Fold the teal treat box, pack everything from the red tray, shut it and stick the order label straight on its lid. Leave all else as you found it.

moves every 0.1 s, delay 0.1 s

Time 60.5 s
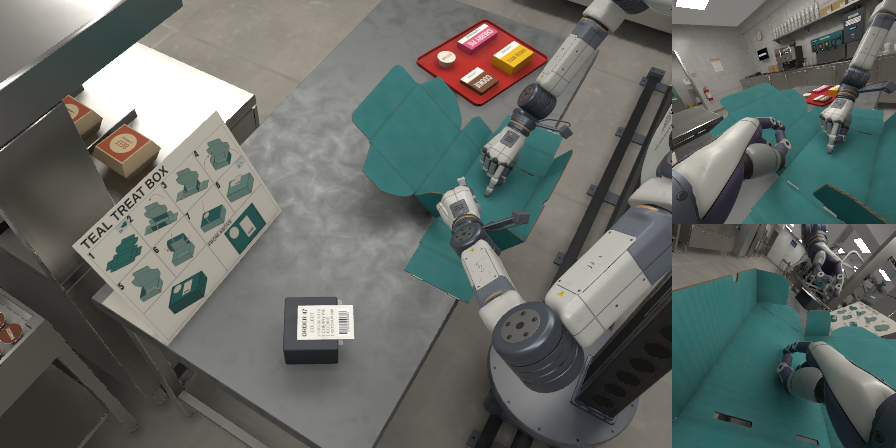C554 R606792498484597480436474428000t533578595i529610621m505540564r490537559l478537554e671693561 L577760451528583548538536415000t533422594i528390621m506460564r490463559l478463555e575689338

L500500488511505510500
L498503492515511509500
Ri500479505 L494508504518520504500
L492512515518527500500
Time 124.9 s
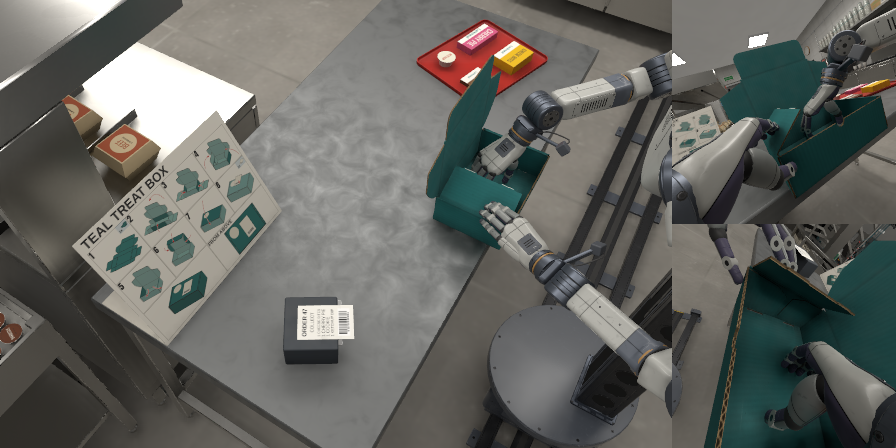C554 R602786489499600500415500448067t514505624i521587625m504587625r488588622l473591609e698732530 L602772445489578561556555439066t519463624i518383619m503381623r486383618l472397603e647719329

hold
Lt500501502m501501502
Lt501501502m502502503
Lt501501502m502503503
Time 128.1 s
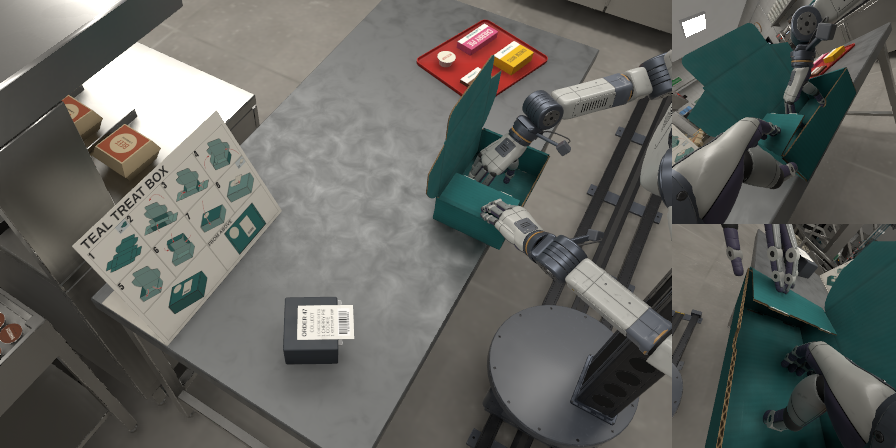C554 R602786489499600500415499448069t516504624i521588625m504588625r488588622l473591609e699732530 L601771442493594534537534414062t519464625i518388621m504385624r486383618l472397603e659724339

R502505501 L501504499498503499500m500499500
R504509501 L501505499497507500500m500497500
L499504498496512501500m500496500
L496503498497516501500
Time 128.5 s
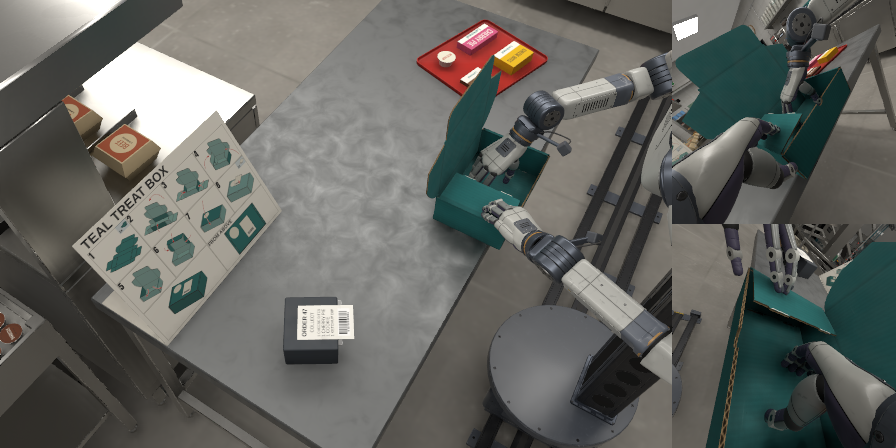C554 R602786489499600500415499448067t515506624i521588625m504589625r488588622l473591609e699732530 L601771442494594532531532411065t519464625i518387621m503381623r486383618l472397603e655724338

R502509501500500499500 L494502499497518501500m501500501
L493502500497518501500m502503502
Rt500500501m501499501 L493502501497517501500m502507502
L492502503497514501500m502508501
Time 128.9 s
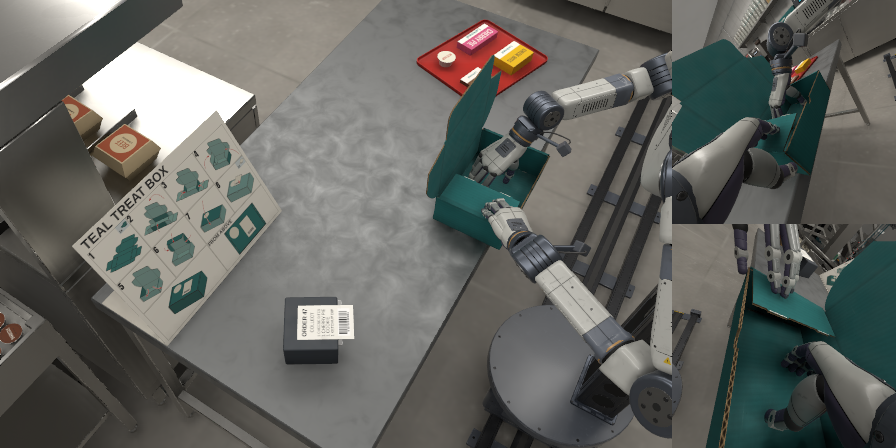C554 R602786489499600500415499448068t515506624i521588625m504589625r488588622l473591609e699732530 L599772441499595530507530405066t519464625i517386621m504379623r486383618l472397603e635722331

L489502510497508499500
Rm501499501 L487502516496502496500m502506500
Rm501498501 L485502518494501497500m500502500e487518525
L486503517493504499500m497498500
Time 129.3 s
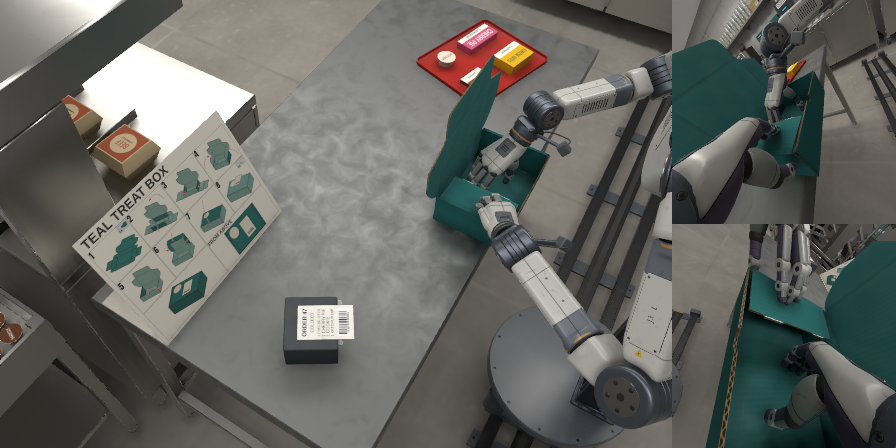C554 R602786489499600500415500448067t515506625i521588625m504589625r488588622l473591609e699732530 L594772445503597526499526403062t519464625i518387621m506386623r486383618l472397603e622723334

L487503514493508500500m495495500
L489503512493511501500m494496501
L493502508494512502500t500498499m495497501
L498502505494512502500m498499501
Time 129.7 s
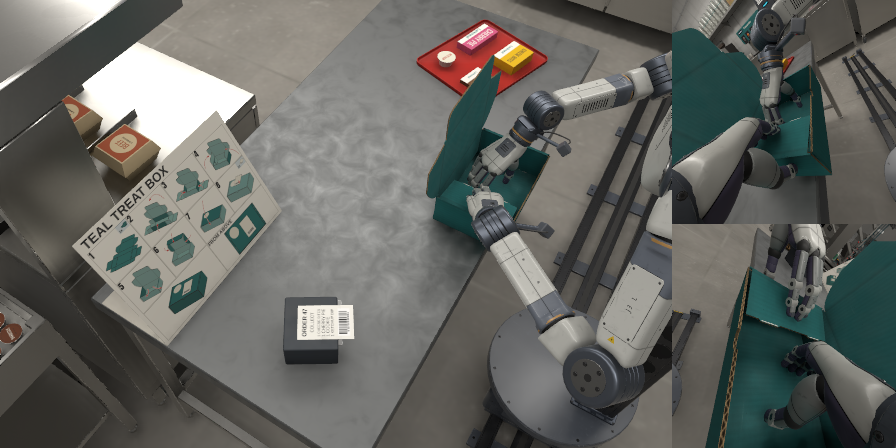C554 R602786489499600500415499448067t515506625i521588625m504588625r488588622l473591609e699732530 L589773450505599516486517402067t519465625i518387621m501379623r486383618l472397603e613727343

L500502503495511502500t501496498m503502501
Rt499500499 L500502502495510501500t501495498m508505500
Rm500498500 L500502502496510502500t501494498m511504500
L501501503496511502500
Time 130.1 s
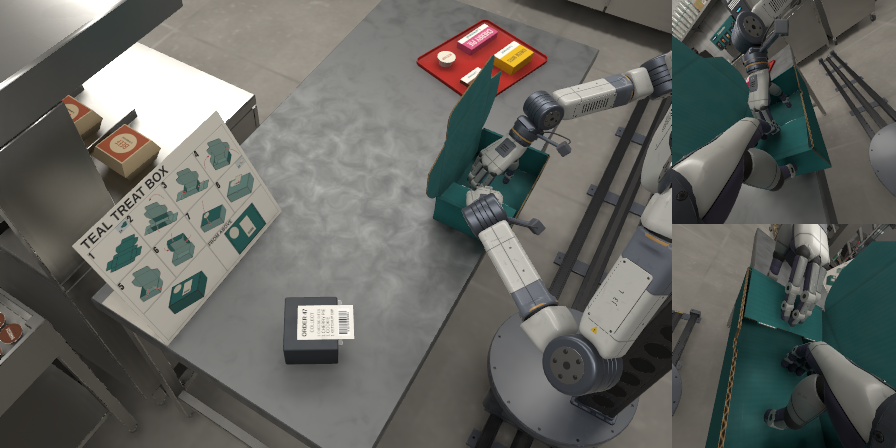C554 R602786489499600500415499448068t515505624i521588625m504588625r488588622l473591609e699732530 L589773450504600508470509405065t519464624i518387621m505380623r486383618l472397603e605727348

L501501504495511502500
L501502504495511502500t499500501m496501500
Rt500501501 L501502504496510502500
L501502504497509501500t498499501m495501500
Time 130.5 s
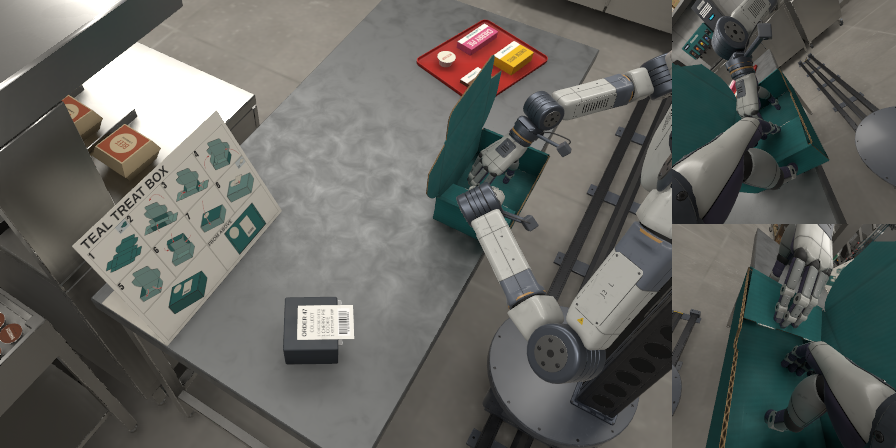C554 R602786489499600500415499448068t515505624i521588625m504588625r488588622l473591609e699732530 L589774451502600502455502411066t519465625i518387621m506381623r486383618l472397603e600727352

Rm501498501 L501501503t499494499m496501501
L500501502499502500500t500490497
Lt500489496m499502502
Lm501502502
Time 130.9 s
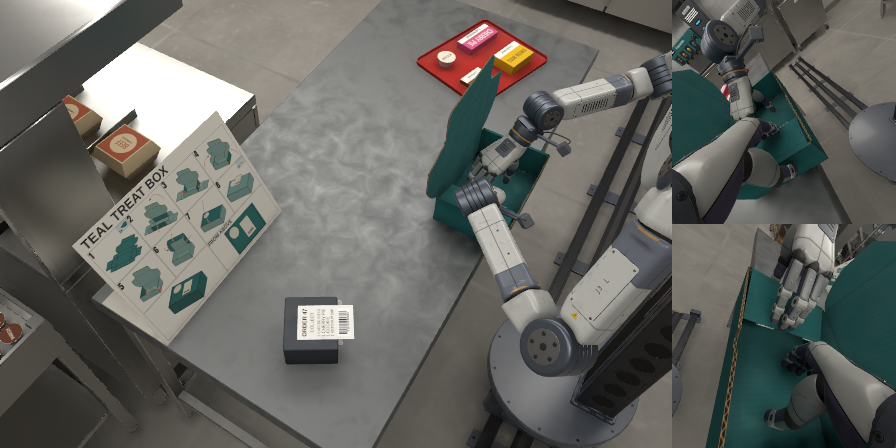C554 R602786489499600500415499448068t515505624i521588625m504588625r488588622l473591609e699732530 L590774451501600500449500414066t519465625i518386621m502381623r486383618l472397603e597727355

Lt501491496m503503502
Lt501490496m504504501
hold
Lt500499501i503508503m500511502r501512504l500506503
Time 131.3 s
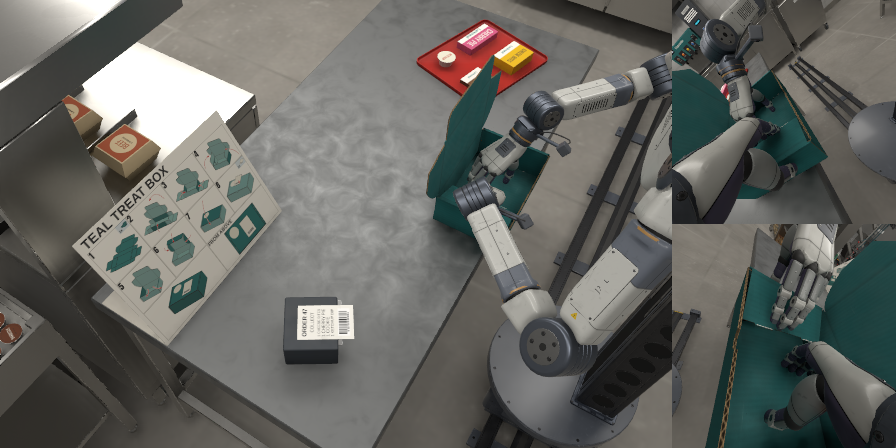C554 R602786489499600500415499448068t515505624i521588625m504588625r488588622l473591609e699732530 L589774451501600500449500414065t519464624i518387621m504382624r486383618l472397603e597727355

Li504512505m499519504r501518506
Lt500498501i505512504m499517504r501519505
Rt500501500 Lt500494499i505507502m500511502r500515502
Lt501490498i505501500m500508501r500510500
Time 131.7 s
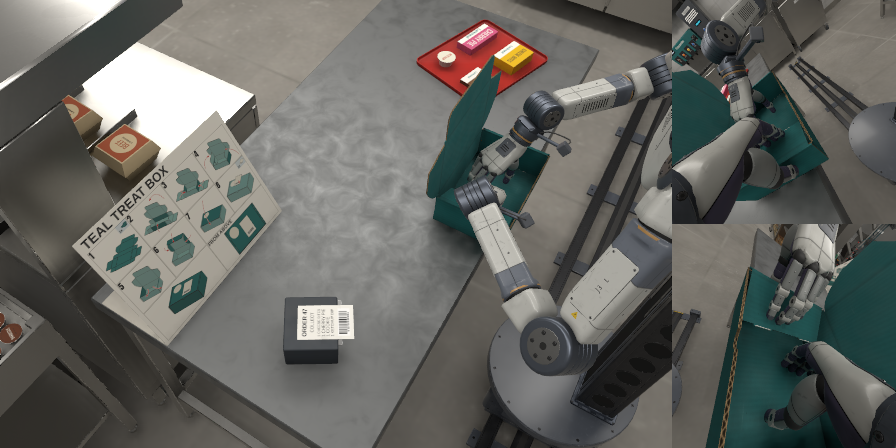C554 R602786489499600500415499448067t515506624i521588625m504589625r488588622l473591609e699732530 L590774452501600500449501414054t519468626i522400626m504397627r487402624l472405607e597727355

Lt501487496i503495498m500508500r500510500
Lt502485494m500508500r501512499
Lt500491497i501496499m500510501r501513499
hold
